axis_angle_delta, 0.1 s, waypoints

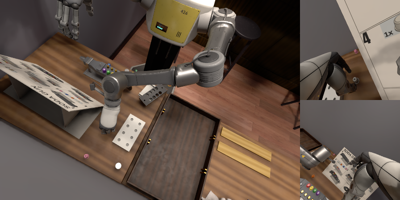R 514 -258 374, 0 0 -100, 100 0 0, 104, tips 9 -10 133, 25 112 135, 7 113 135, -11 113 131. L 723 -86 49, 0 0 -100, -97 -26 0, 21, tips 14 -24 134, 16 -77 135, 7 -47 80, -11 -44 71. Base. Camera 882 40 766, -46 1 -89, -34 92 19

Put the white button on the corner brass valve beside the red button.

right position: 0.0 0.0 0.0; rotation: -0.67 -0.74 -0.10 0.1
left position: 0.1 0.0 -0.9; rotation: 0.61 0.75 -0.26 0.4; thumb: 0.0 0.0 0.0; index: 0.0 0.0 0.0; middle: 0.0 -0.1 0.0; ring: 0.0 0.0 0.0
